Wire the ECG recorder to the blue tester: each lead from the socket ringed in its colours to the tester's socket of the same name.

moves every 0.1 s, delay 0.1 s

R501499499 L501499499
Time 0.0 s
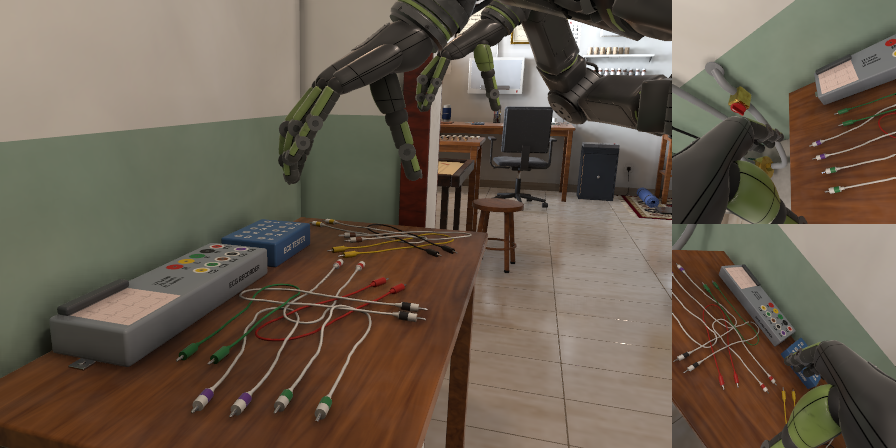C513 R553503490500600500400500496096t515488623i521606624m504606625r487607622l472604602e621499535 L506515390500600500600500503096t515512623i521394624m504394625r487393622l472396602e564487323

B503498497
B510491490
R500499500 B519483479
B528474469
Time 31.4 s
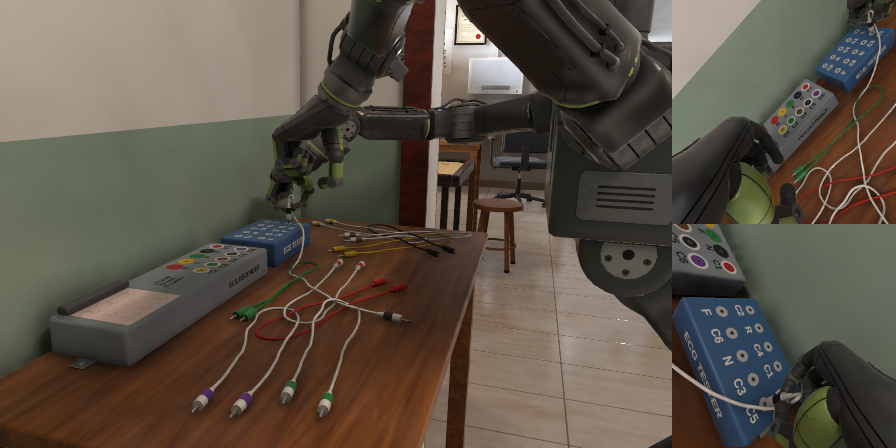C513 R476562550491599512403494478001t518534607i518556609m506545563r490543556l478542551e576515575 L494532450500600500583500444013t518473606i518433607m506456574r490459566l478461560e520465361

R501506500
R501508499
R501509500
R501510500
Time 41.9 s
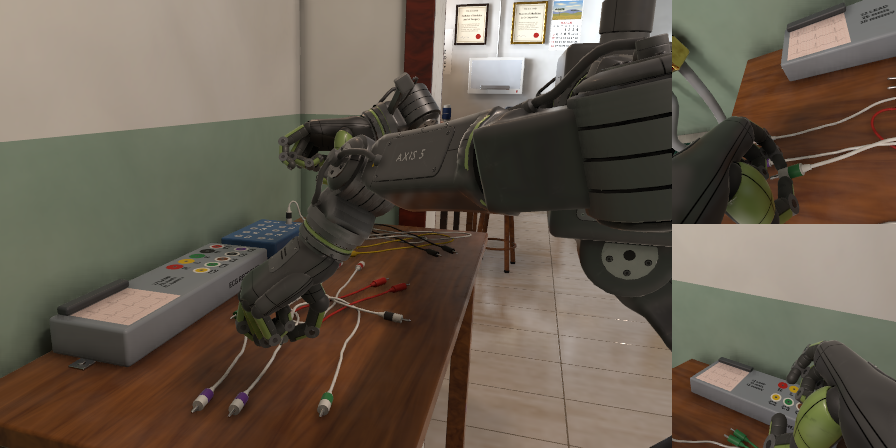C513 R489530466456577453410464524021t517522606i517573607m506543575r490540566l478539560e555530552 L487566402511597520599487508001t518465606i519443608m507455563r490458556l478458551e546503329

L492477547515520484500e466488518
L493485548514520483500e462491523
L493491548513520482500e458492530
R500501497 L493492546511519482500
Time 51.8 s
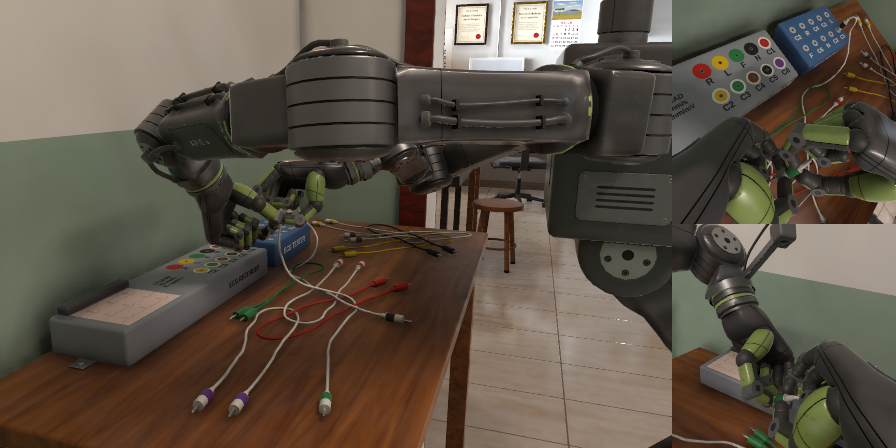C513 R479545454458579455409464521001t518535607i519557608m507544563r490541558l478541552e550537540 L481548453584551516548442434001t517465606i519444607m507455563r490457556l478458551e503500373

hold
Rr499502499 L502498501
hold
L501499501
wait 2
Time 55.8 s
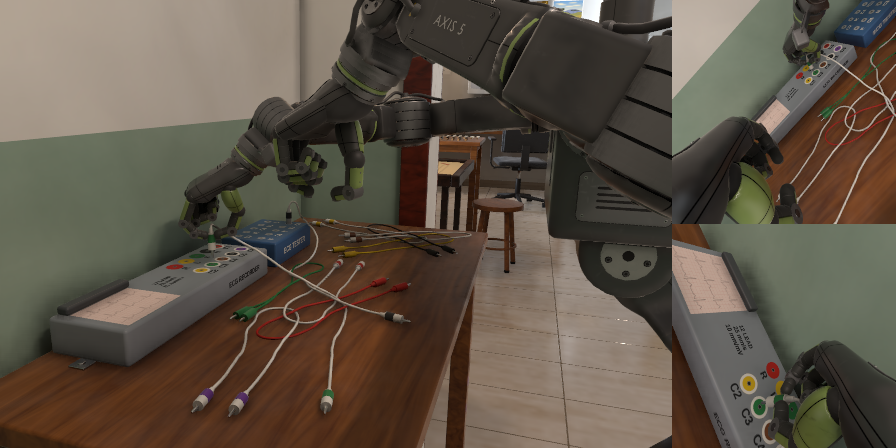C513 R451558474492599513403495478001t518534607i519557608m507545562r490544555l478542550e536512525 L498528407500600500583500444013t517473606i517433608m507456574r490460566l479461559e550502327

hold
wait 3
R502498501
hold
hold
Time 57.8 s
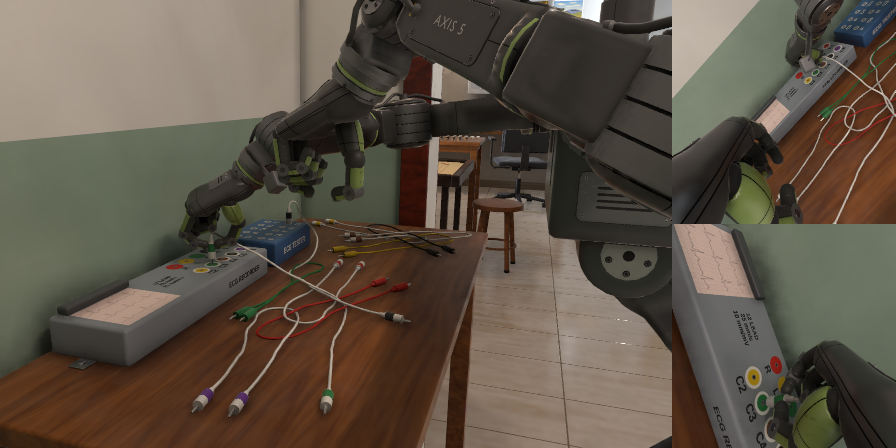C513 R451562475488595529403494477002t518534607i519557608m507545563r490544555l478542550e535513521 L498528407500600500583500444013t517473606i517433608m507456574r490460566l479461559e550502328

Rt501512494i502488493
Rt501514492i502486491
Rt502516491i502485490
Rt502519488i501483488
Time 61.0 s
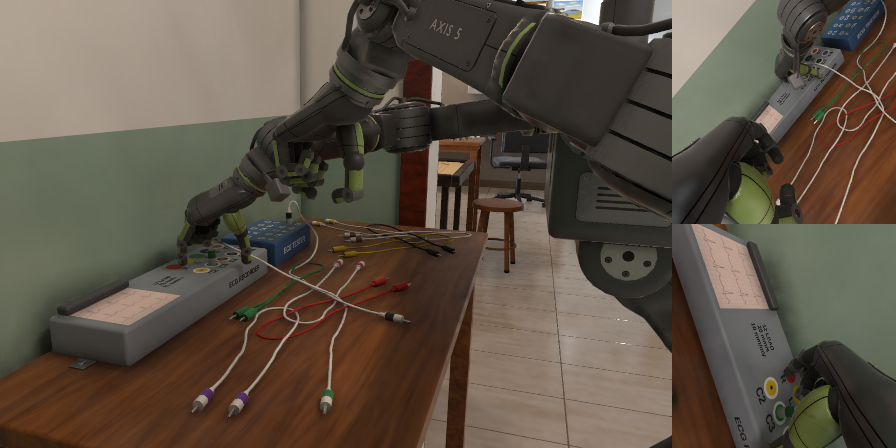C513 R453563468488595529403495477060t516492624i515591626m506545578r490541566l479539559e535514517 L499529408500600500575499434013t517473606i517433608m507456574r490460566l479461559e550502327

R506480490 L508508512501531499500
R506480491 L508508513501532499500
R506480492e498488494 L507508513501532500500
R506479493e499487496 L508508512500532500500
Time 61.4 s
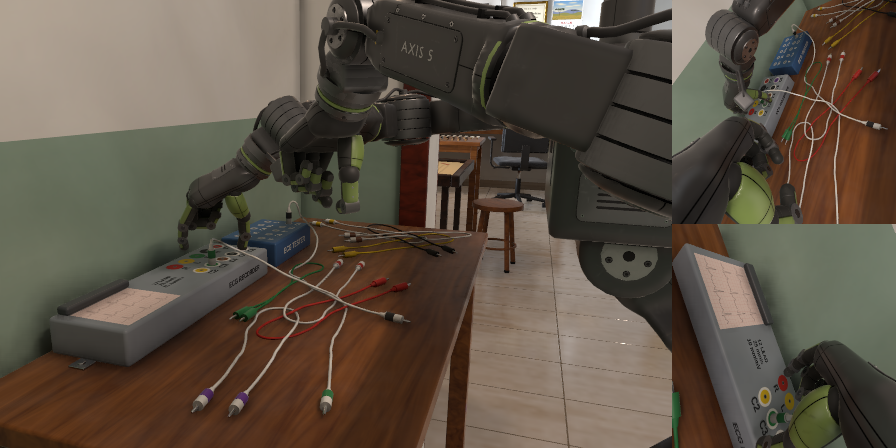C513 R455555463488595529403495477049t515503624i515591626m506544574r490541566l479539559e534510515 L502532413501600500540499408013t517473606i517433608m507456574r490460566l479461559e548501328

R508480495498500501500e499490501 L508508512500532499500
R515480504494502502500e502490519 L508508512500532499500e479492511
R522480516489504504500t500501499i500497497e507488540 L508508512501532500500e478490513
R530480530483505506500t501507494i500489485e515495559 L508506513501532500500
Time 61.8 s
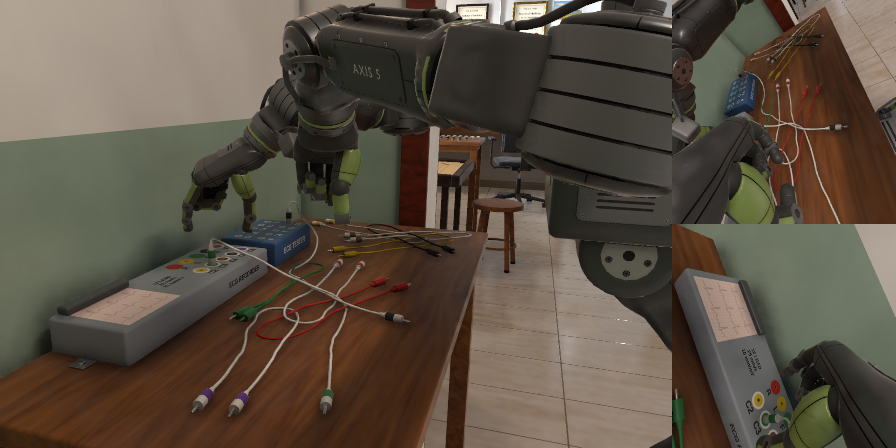C513 R458547462487596525403493478049t515503625i515591626m506544574r490541566l479539559e534505518 L505537417503600499494499400013t517473606i517433608m507456574r490460566l479461559e539498332

R538482541478506508500t501511485i501489482e527509573 L508507513500532499500
R543482548475507509500t500510484i501491486e539519577 L508506513499532500500
R545482551473508509500t500509488i501491495e550522574 L508506513499532500500
R547484551472508508500t501511495i501490500e560523568 L509506512500532499500
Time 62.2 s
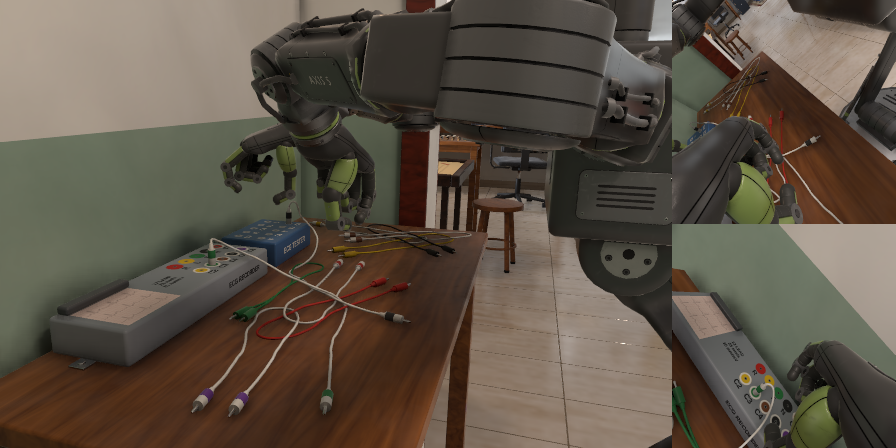C513 R472538476476597497403476491031t516514612i516578608m506544574r490541566l479539559e545507548 L507539423502600498448499415013t517473606i517433608m507456574r490460566l479461559e528493340

R546484549473507509500t501510498i500495500 L508505512500532500500
R542486544476506508500t501503499i501495500 L508505512499532500500
R536488538479506507500 L508505512499532500500
R525491528485504505500t500499500 L508505512499531500500e477494534
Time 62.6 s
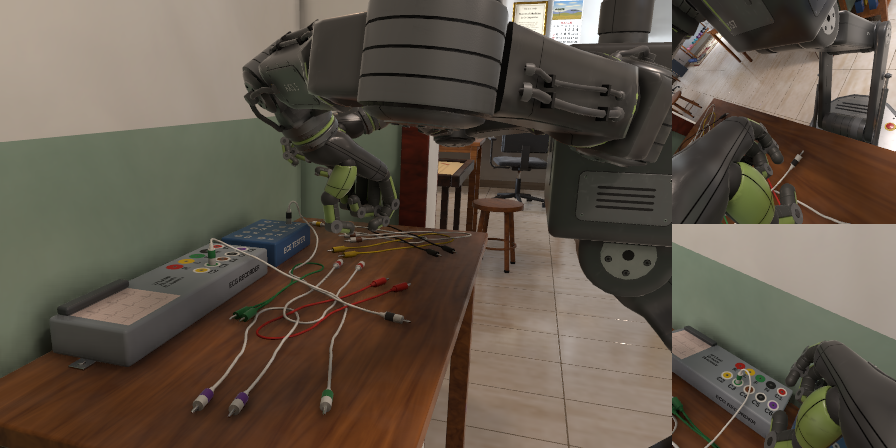C513 R491532496462586465407465513017t517525606i517569608m506544574r490541566l479539559e572517573 L511542428502600496414499449013t517473606i517433608m507456574r490460566l479461559e516492352

R516495517491502503500t500502500i500499500 L508506511499531500500
R508498507495501501500t500504500 L507505511499532500500
R503499502t500501499i500498499 L507506511500532499500
Rt500503499i500495498m500500498r500500499l500500499 L508506511500531499500e485499536
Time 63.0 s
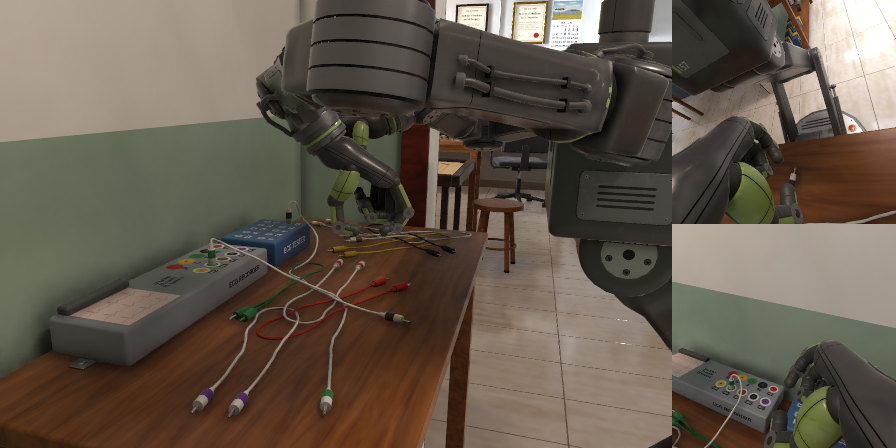C513 R498529504456577453410463523015t517525606i518567608m506544574r490541566l479539559e588519579 L514545433500600495400499494013t517473606i517433608m507456574r490460566l479461559e507490367

Rt500501500i500501500m501500500r500500501l500500501 L509507511499532500500e487498536
Ri500502501m500500501 L509508511499532501500e489499535
Rr500500501l500500501 L509509511499532501500
L508510511500532501500
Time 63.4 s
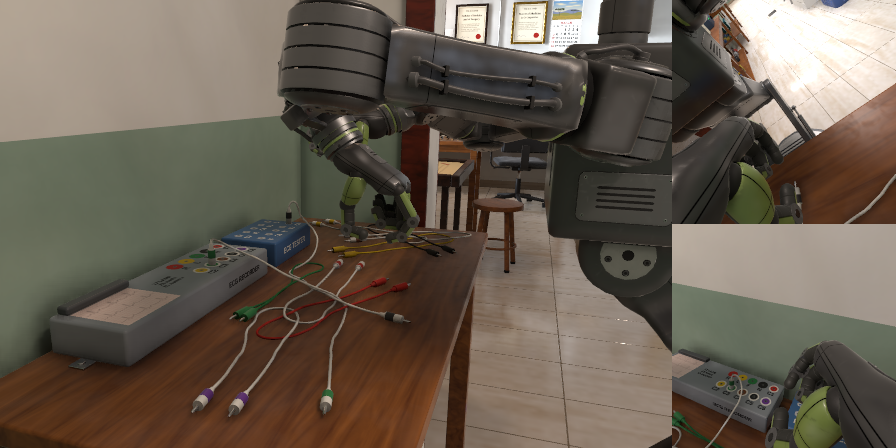C513 R498529504456577453410463524012t517527606i518566608m506543574r490541566l479539560e588519579 L517549438497600495409500541013t517473606i517433608m507456574r490460566l479461559e501490381

L508511512500531501500e495496535
L508511511500531501500e498488536
L508511510500532501500e501483536
L508511510500532500500e502489535
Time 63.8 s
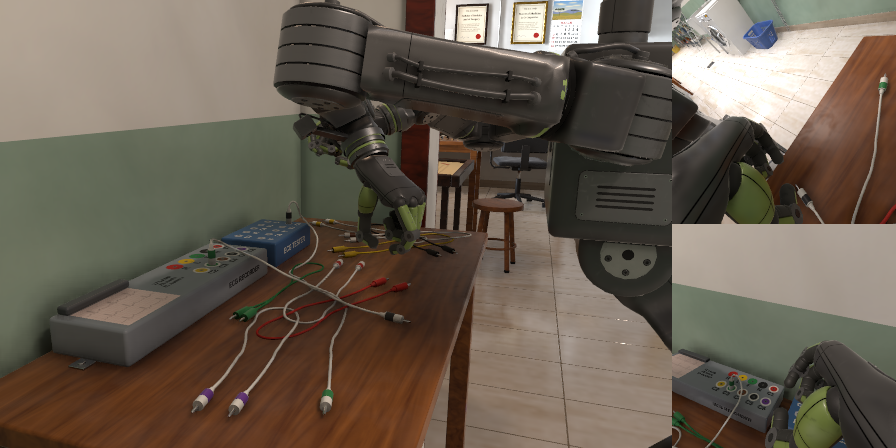C513 R498529504456577453410463523013t517527606i518567608m506543574r490541566l478539560e588519579 L520553443494600496438499578013t517473606i517433608m507456574r490460566l479461559e499489396

L508511511499532500500e501498532
L508511511500531501500e503496531
L507513510500530501500e506490531
L506515508500526501500e505497526
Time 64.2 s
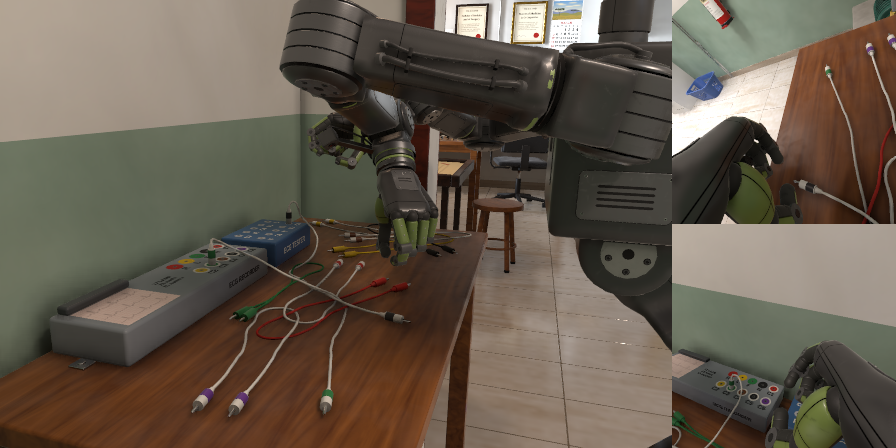C513 R498529504456577453410463524013t517527606i518567608m506543574r490541566l478539560e588519579 L523559448492600499481500598013t517473606i517433608m507456574r490460566l479461559e500486411

L505518506500521500500e502507519
L504521503500514500500e499514512
L502522500500507500500e498520507
L501517499e498518503
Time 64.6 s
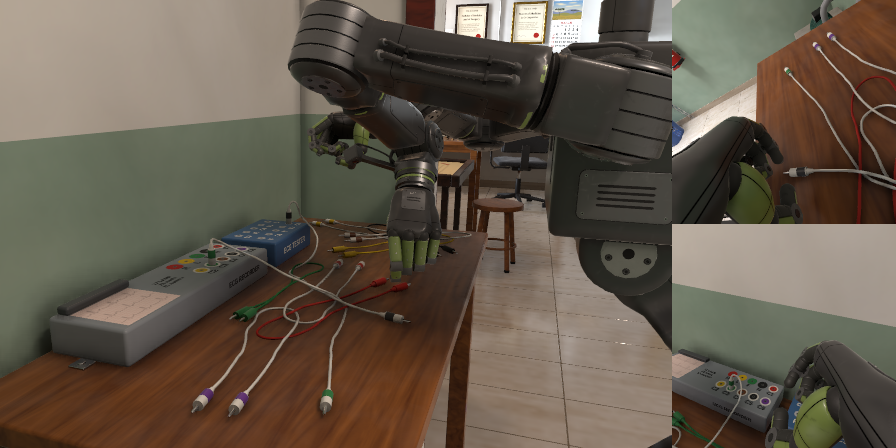C513 R498529504456577453410463524013t517527606i518567608m506543574r490541566l478539560e588519579 L525567451491600501513501599013t517473606i517433608m507456574r490460566l479461559e501487420

L501511499
L501505499
hold
hold
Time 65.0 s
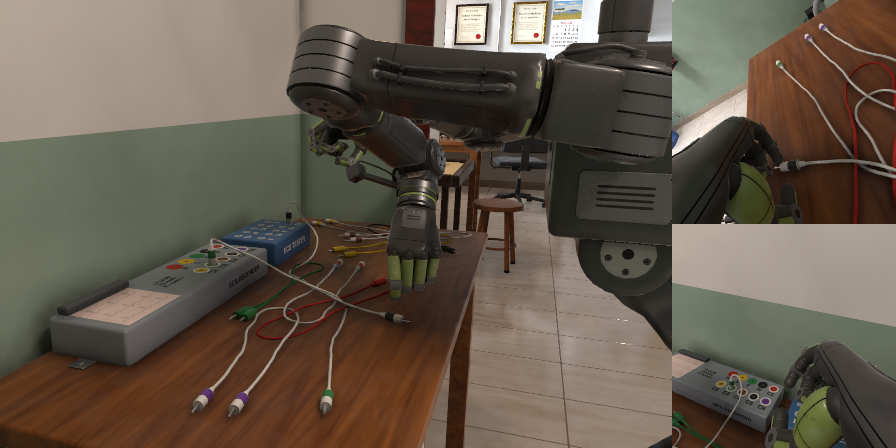C513 R498529504456577453410463524013t517527606i518567608m506543574r490541566l478539560e588519579 L525573451492600501515501599013t517473606i517433608m507456574r490460566l479461559e500493421

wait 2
R500499498
R500499497 L500499498
hold
R500499498
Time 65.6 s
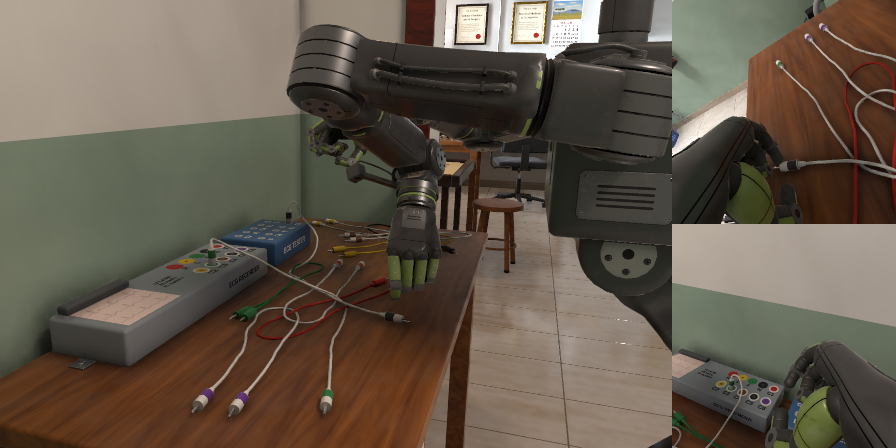C513 R498529504456577453410463524013t517527606i518567608m506543574r490541566l478539560e588519579 L525573451492600501515500599013t517473606i517433608m507456574r490460566l479461559e500492420

hold
hold
L501502496
L502505492
L504508487
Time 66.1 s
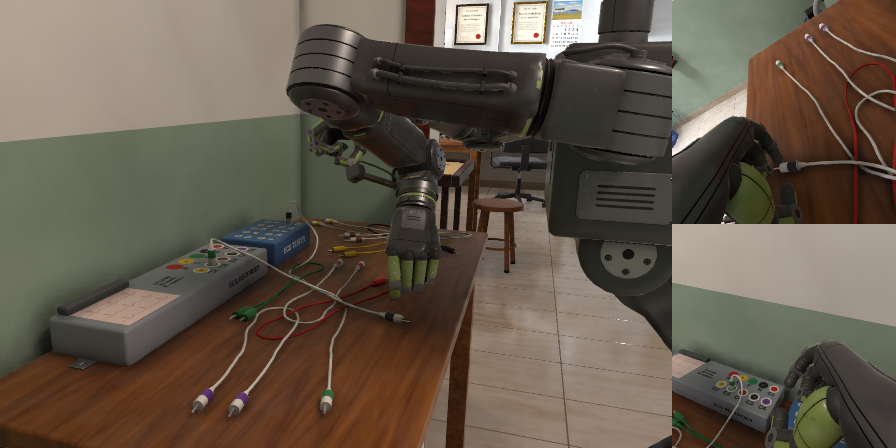C513 R498529503456577453410463524013t517527606i518567608m506543574r490541566l478539560e587519579 L525573451492600501515500599013t517473606i517433608m507456574r490460566l479461559e500493420

L504510484501500501500
L503512486
L502512491
L501510496
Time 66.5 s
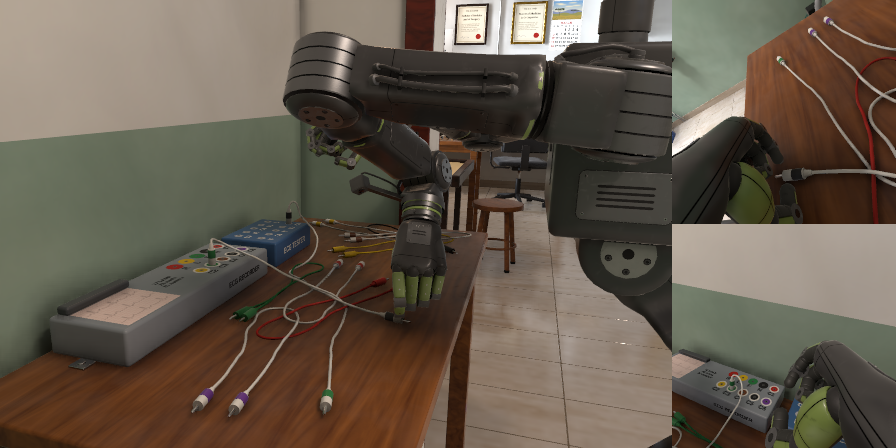C513 R498529503456577453410463523013t517527606i518567608m506543574r490541566l478539560e587519579 L526577445491600502515500599013t517473606i517433608m507456574r490460566l479461559e499495417

L501507498
hold
hold
hold
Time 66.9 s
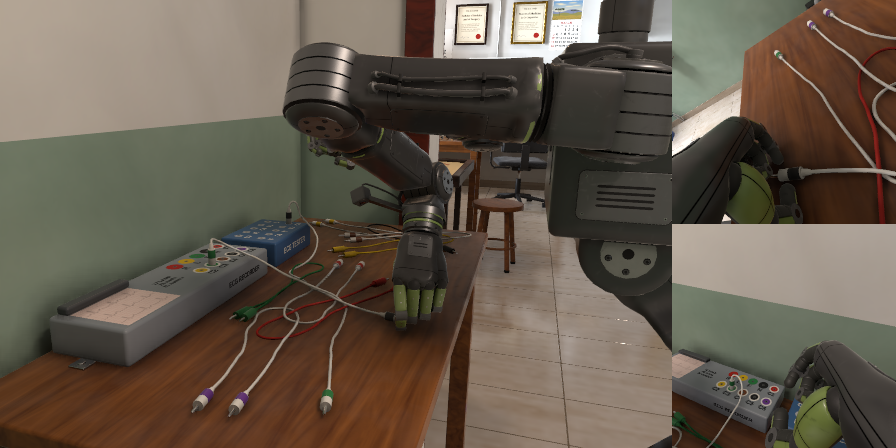C513 R498529503456577453410463524013t517527606i518567608m506543574r490541566l478539560e587519579 L526581444491600502514500599013t517473606i517433608m507456574r490460566l479461559e499498417

hold
L500500499
L500501499
hold
L501501499
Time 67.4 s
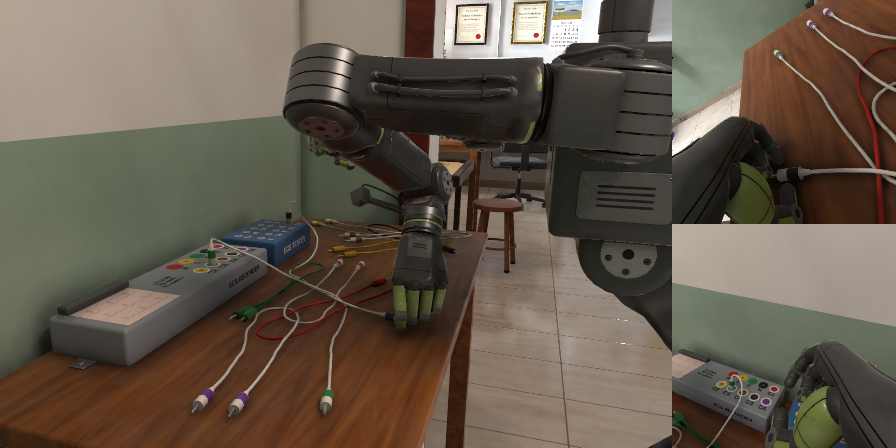C513 R498529503456577453410463524013t517527606i518567608m506543574r490541566l478539560e587519579 L526581444491600502514500599013t517473606i517433607m507456574r490460566l479461559e499498417

hold
Lt500495500i500505500
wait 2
Li500504500
Li500504500
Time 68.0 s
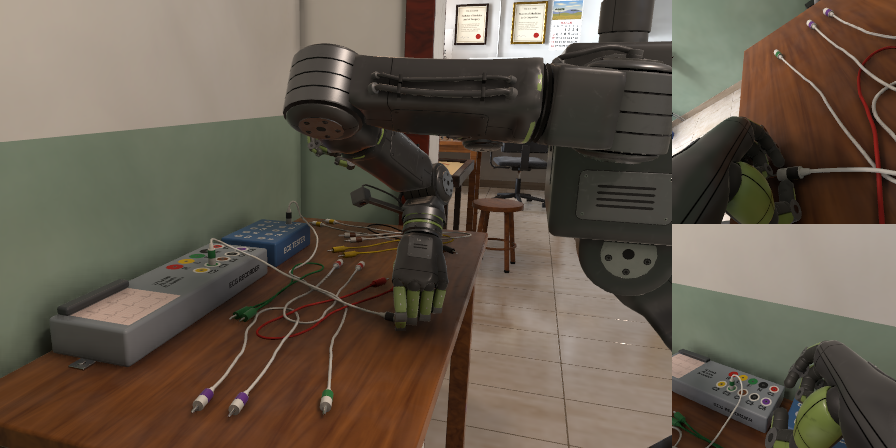C513 R498529503456577453410463524013t517527606i518567608m506543574r490541566l478539560e587519579 L526581445491600502514500599007t517469606i518438607m507456574r490460566l479461559e499498417

L500501499t500502500i500504500
Lt500504500i500504500
Lt501500500i500501500
L501500500t501495499i501503499m500500498r500500498l500500499
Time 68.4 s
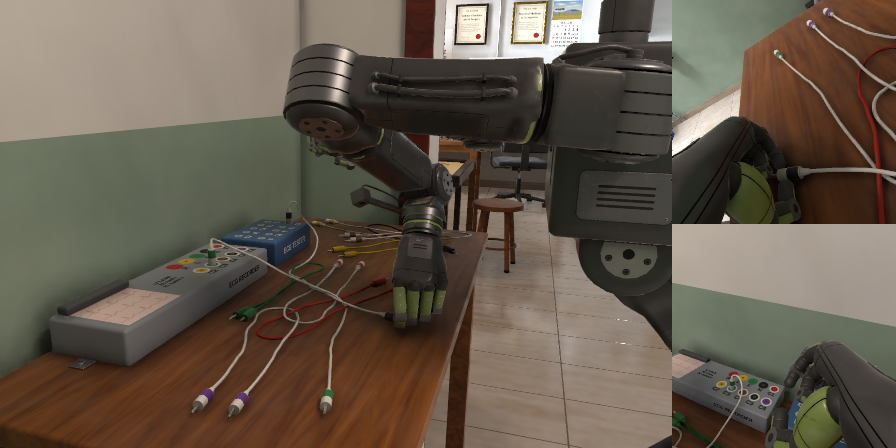C513 R498529503456577453410463524013t517527606i518567608m506543574r490541566l478539560e587519579 L526581444491600501514500599005t517469606i518441607m507456574r490460566l479461559e499498417

Lt501491497i501505497m500500497r500500497l501500497
Lt501491496i501507496m500500497
L500500499t500491497i501508497m500500497r500500497l501499497
Lm500500497r500500497l501500497
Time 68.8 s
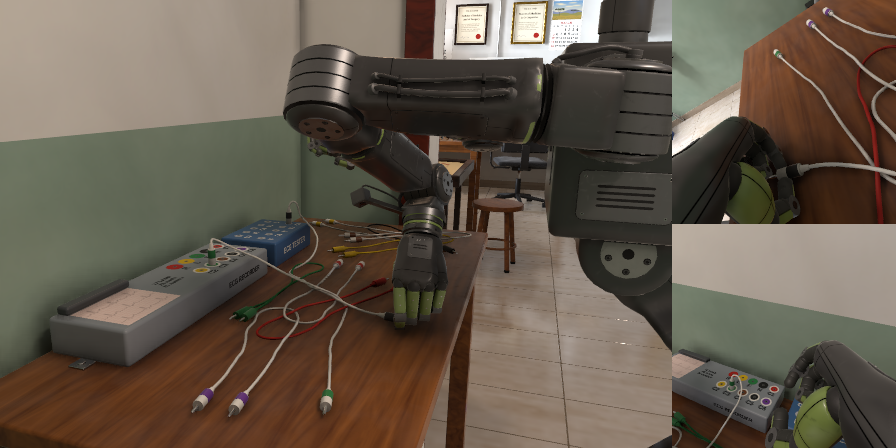C513 R498529503456577453410463524013t517527606i518567608m506543574r490541566l478539560e587519579 L526582445491600502514500599001t518466605i519443606m507456572r490460563l479461557e499498417

L500501499m500500497l500500498
Li502508496m500500497r500500497l500500498
Lm500500497l500500498
Lm500500497r499499497l500499498
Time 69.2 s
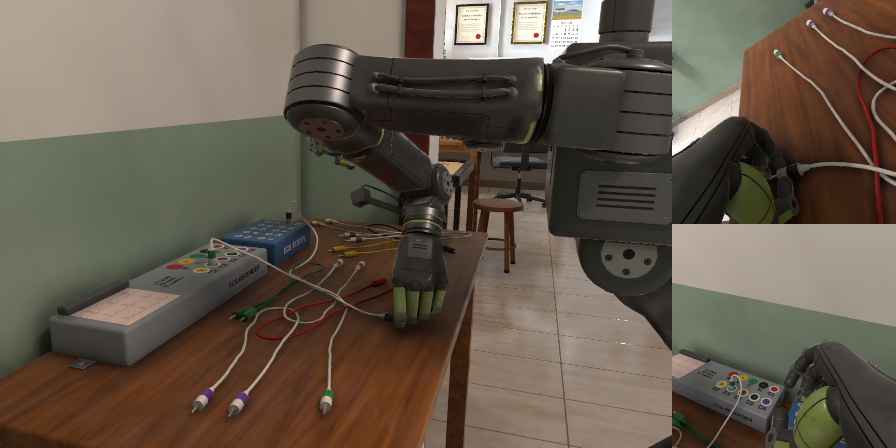C513 R498529503456577453410463524013t517527606i518567608m506543574r490541566l478539560e587519579 L526581445491600501514500599001t517465606i519443607m507456568r491460560l479461554e499498417

hold
Lt501493497m500500497l500499499
Rt500494501i499506500 L501499498
L501496498m500499498r500499499l500499499
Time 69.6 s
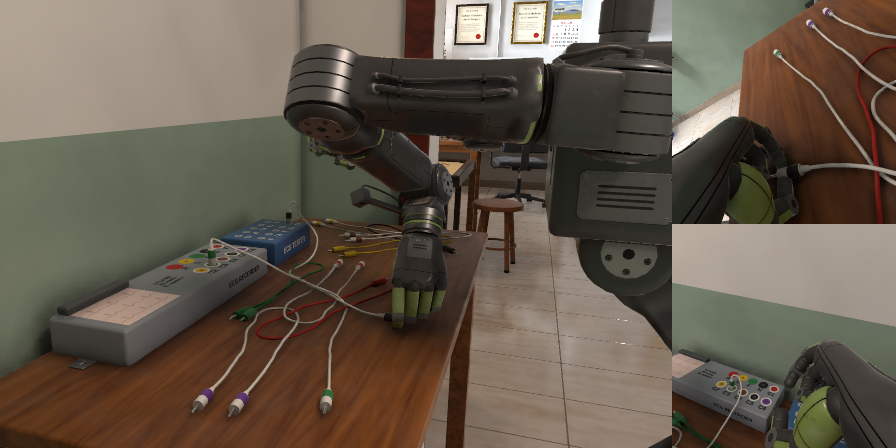C513 R498529503456577453410463524013t517527606i518567608m506543574r490541566l478539560e587519579 L526582445491600502514500599001t517465605i520443607m507456565r490459557l479460552e499498417

Rt500495500 L500491499500499500500
L500485500500498500500
L499481501500495501500t501492496i500508496r500499499
L498480503501490502500
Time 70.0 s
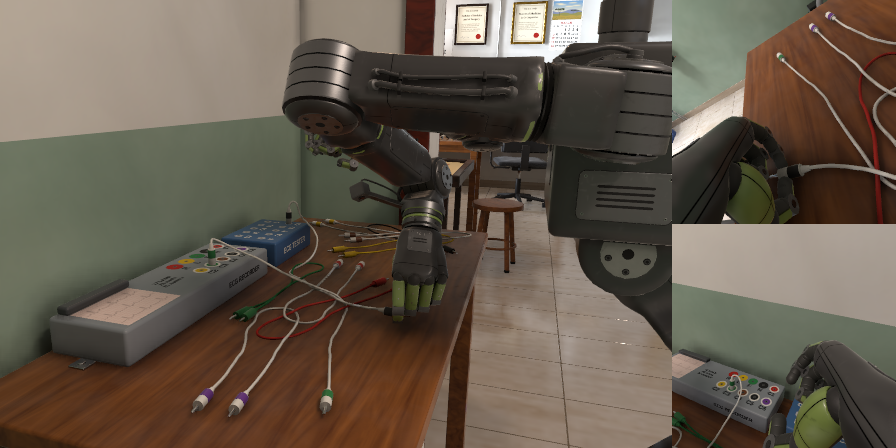C513 R498529503456577453410463523022t517521607i517573608m506543574r490541566l478539560e587519579 L526578445491600501513500599001t518465606i520443607m507455563r490459557l478459551e499496416

L496481506501483504500
L494484508501476506500
L493486510502472507500
L492487511502470508500e501491499
